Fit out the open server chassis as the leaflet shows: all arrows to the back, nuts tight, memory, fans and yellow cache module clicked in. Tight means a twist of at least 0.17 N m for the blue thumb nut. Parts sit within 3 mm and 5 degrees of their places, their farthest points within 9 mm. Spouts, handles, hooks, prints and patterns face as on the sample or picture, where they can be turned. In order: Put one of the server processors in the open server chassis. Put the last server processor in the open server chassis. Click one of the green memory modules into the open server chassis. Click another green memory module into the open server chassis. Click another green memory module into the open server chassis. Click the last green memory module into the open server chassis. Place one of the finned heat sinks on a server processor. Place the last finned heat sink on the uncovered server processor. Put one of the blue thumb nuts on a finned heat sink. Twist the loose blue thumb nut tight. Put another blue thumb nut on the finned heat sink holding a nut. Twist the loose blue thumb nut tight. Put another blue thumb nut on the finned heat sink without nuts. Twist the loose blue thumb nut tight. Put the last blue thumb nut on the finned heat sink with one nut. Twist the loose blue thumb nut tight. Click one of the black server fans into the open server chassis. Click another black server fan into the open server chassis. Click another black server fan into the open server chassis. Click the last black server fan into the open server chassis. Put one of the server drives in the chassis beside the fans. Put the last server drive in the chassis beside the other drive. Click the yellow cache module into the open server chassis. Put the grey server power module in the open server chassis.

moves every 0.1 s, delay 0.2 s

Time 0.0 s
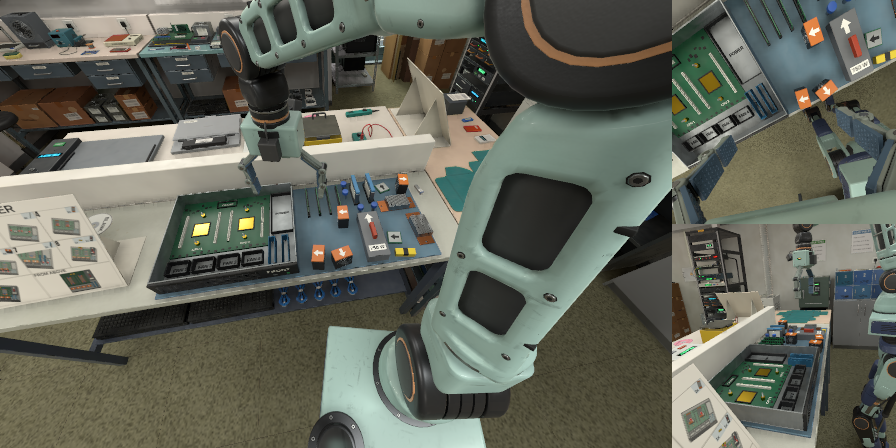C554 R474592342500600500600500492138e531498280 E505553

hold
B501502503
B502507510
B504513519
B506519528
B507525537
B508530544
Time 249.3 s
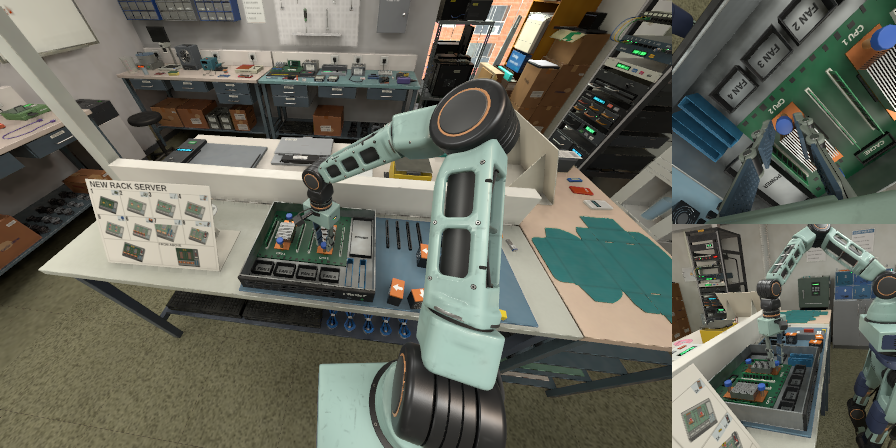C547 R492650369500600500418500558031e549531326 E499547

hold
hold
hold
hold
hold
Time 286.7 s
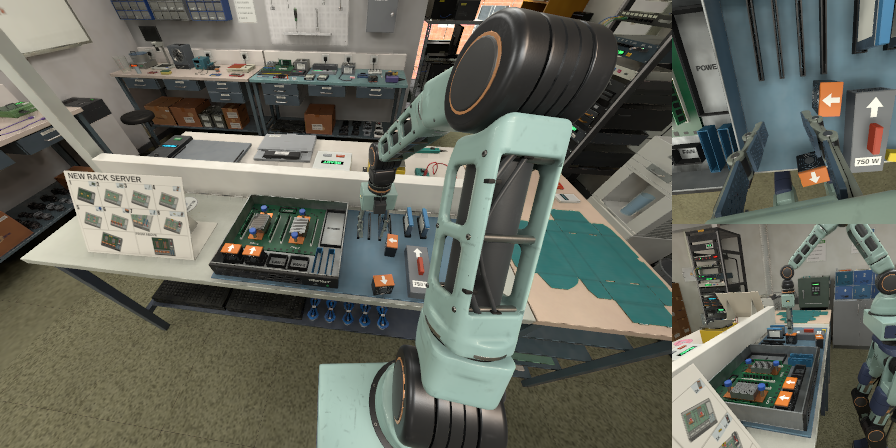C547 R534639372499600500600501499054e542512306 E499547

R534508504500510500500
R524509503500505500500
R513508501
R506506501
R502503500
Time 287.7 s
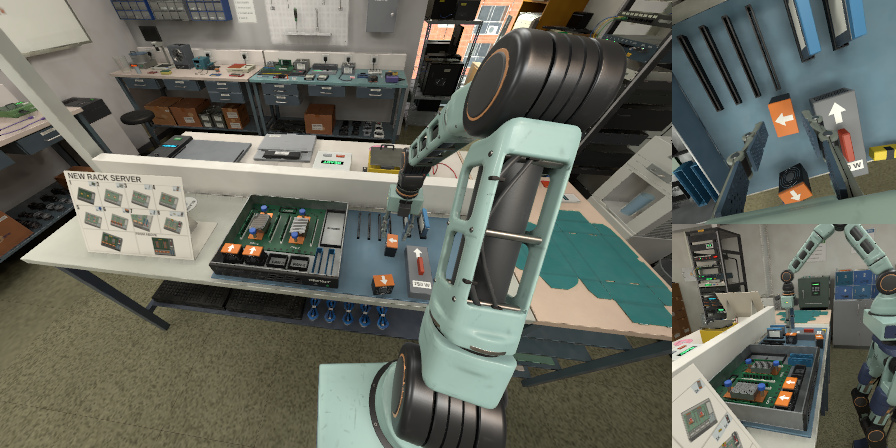C547 R553644374500600500598500479054e549515309 E499547

R500519500
R500521500
R500517500
R500511500
R499506500
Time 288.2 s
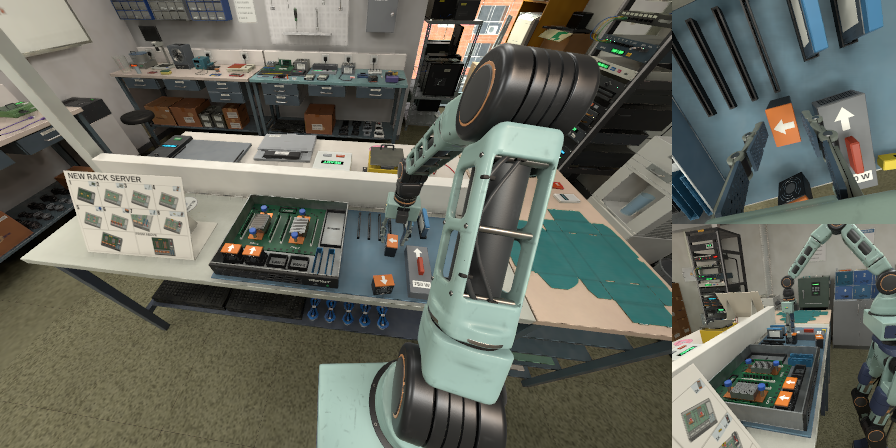C547 R553652374499600499598500479054e550518313 E499547

hold
hold
R500500500501500500472
hold
hold
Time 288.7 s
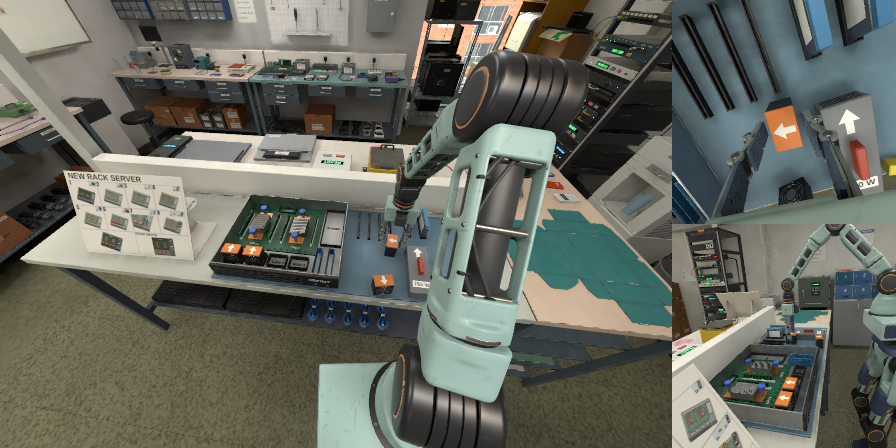C547 R552654374499600500598500479053e550520315 E499547

hold
hold
hold
R500499500
R500493500
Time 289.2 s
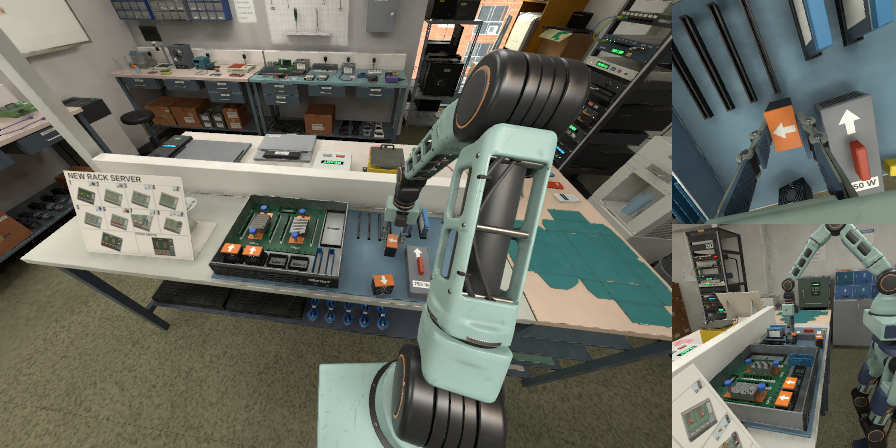C547 R552655374500600500598501479037e550520315 E499547

R499485500500501500500
R495474499500502500500
R490467498499503500500
R483465497499506500500
R476469497500510500500
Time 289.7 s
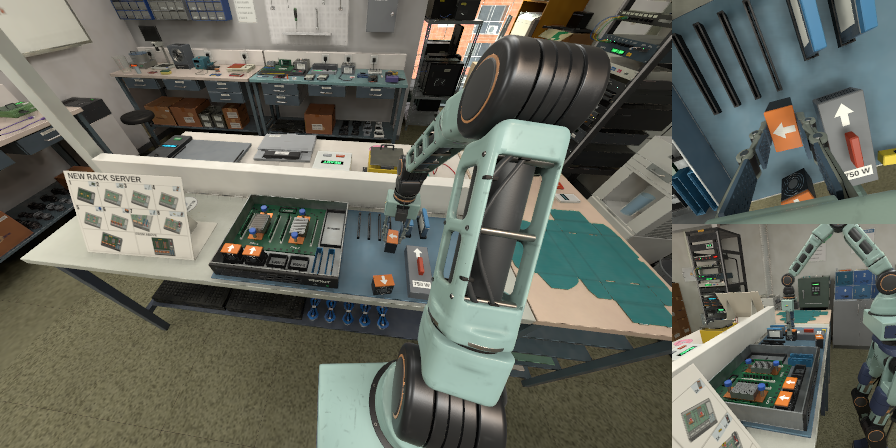C547 R551647374500600500597501477036e549517311 E499547

R469475496500514500500
R463481495500516500500
R459486495500517500500
R458491494499518500500
R457495494500519500500
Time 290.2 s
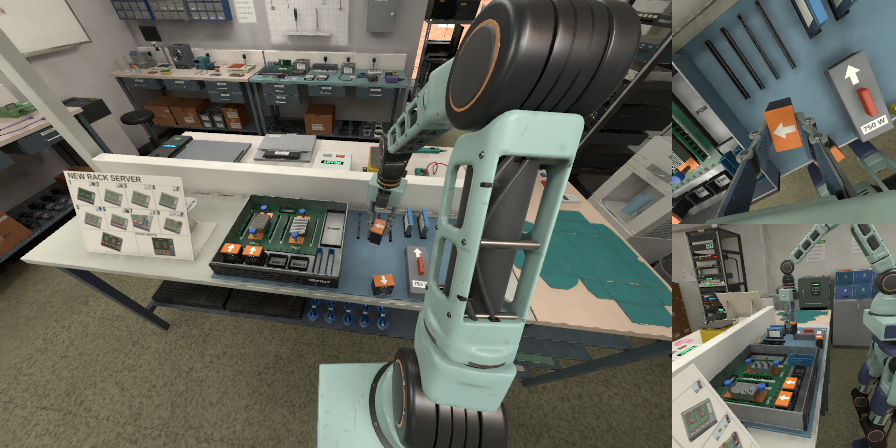C547 R535633372500600500589500455036e540510303 E499547

R456498494500519500500e485499498
R456499493500519501500
R457500494500519501500
R456500494500519501500
R455500494500519501500
